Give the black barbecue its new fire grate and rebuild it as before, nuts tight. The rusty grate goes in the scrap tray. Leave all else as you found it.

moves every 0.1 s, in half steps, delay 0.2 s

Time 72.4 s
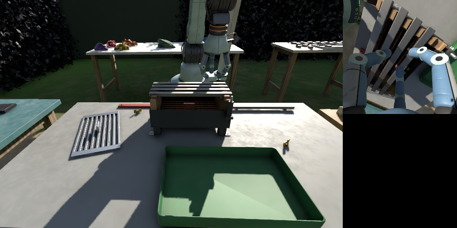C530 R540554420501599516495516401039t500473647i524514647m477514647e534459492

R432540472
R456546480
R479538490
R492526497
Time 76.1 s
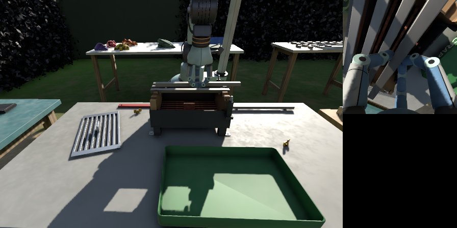C530 R525562413500599515495515401012t500479646i506509641m495509641e533462482

R610478530
R615484533
R615488533502500498500
R615490533
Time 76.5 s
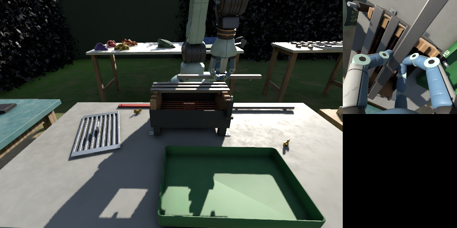C530 R550556419499599515495515401012t500479646i506509641m495509641e535460488

R618492531502500500500
R616496531
R613500533502500498500
R611506533
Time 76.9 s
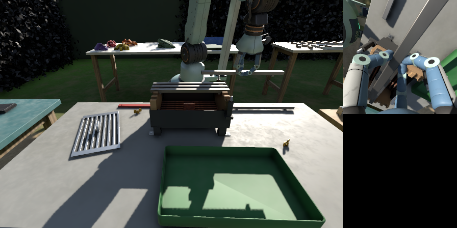C530 R575555426498599516495515401012t500479646i506509641m495509641e537460488

R608512528502500498500
R600524527
R592536525
R577550519502500498500
